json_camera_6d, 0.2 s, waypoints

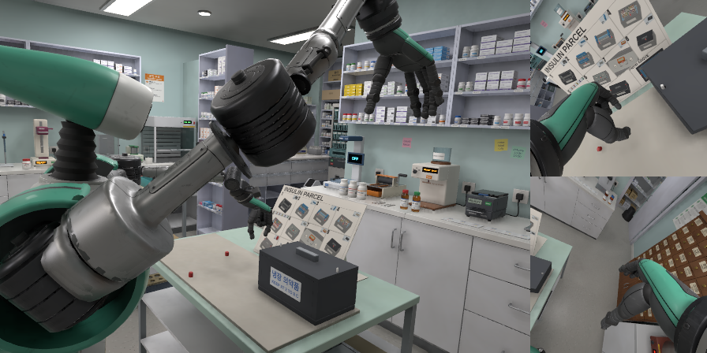R 239 -122 658, -5 99 15, 92 -1 38, 96, tips 15 -12 123, 21 106 124, 4 106 125, -13 107 122, -28 104 102. L -16 192 1214, -4 99 17, -79 7 -60, 27, tips 15 -14 125, 15 -69 125, 6 -44 74, -10 -41 66, -22 -39 59. Base. Camera 523, 4 -99 -15
{"right": {"position": [0.239, -0.122, 0.658], "rotation": [-0.379, -0.154, 0.913, 0.924, -0.014, 0.381], "gripper": 0.096, "thumb": [0.015, -0.012, 0.123], "index": [0.021, 0.106, 0.124], "middle": [0.004, 0.106, 0.125], "ring": [-0.013, 0.107, 0.122], "little": [-0.028, 0.104, 0.102]}, "left": {"position": [-0.016, 0.192, 1.214], "rotation": [0.607, 0.156, -0.779, -0.794, 0.071, -0.604], "gripper": 0.027, "thumb": [0.015, -0.014, 0.125], "index": [0.015, -0.069, 0.125], "middle": [0.006, -0.044, 0.074], "ring": [-0.010, -0.041, 0.066], "little": [-0.022, -0.039, 0.059]}, "base": [0.000, 0.000, 0.000]}

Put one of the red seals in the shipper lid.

{"right": {"position": [0.239, -0.123, 0.658], "rotation": [-0.379, -0.154, 0.913, 0.924, -0.014, 0.381], "gripper": 0.096, "thumb": [0.015, -0.012, 0.123], "index": [0.021, 0.106, 0.124], "middle": [0.004, 0.106, 0.125], "ring": [-0.013, 0.107, 0.122], "little": [-0.028, 0.104, 0.102]}, "left": {"position": [-0.056, 0.200, 1.265], "rotation": [0.607, 0.151, -0.780, -0.793, 0.065, -0.605], "gripper": 0.017, "thumb": [0.015, -0.024, 0.124], "index": [0.015, -0.068, 0.125], "middle": [0.006, -0.044, 0.075], "ring": [-0.010, -0.041, 0.065], "little": [-0.021, -0.039, 0.059]}, "base": [0.000, 0.000, 0.000]}
